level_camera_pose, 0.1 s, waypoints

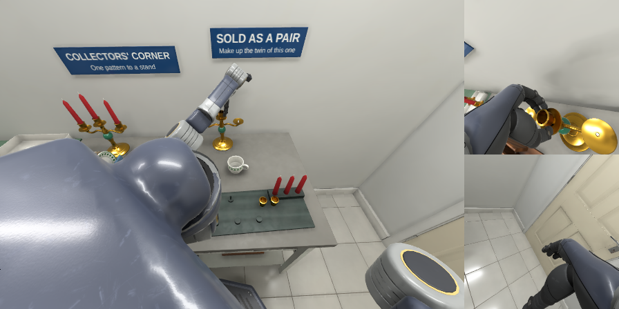R 494 471 -151, 0 100 0, 82 0 57, 96, tips 15 -12 123, 21 106 124, 4 106 125, -13 107 122, -28 104 102. L -55 451 719, 0 100 0, 69 0 -72, 31, tips 16 -24 124, 25 -70 126, 6 -70 126, -10 -41 58, -21 -41 52. Base. Head 55 46. Camera 663, 0 72 69, 100 0 0
R623618212500600500582500557096t500500500i500500500m500500500r500500500l500500500 L486613430500600500569500428031t500500500i500500500m500500500r500500500l500500500 B500500500 E500500

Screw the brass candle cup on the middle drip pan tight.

R624618212500600500582500557096 L486613430500600501572500430031r500502505l500501504 E497500
